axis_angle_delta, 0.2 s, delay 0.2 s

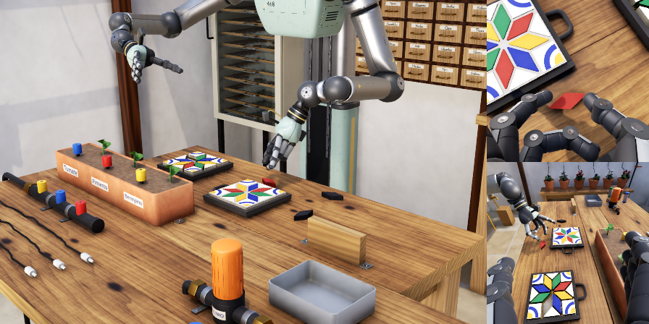R 552 -142 316, 6 95 -31, 100 -4 7, 126, tips 0 -75 145, 23 74 147, 0 74 147, -23 74 147. L 438 227 74, 45 -29 -84, -55 -84 0, 36, tips 0 28 145, 23 -103 128, 0 -26 147, -23 22 98. Base. Camera 1635 1422 646, -64 -70 -32, -73 68 -2

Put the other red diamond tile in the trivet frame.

right position: 0.0 0.1 0.0; rotation: -0.51 -0.85 0.14 0.1
left position: -0.2 0.3 -0.1; rotation: -0.06 -0.02 -1.00 17.4; gripper: 3.6; thumb: 0.0 0.1 0.0; index: 0.0 0.0 0.0; middle: 0.0 0.0 0.0; ring: 0.0 0.0 0.0
base: 0.0 0.0 0.0
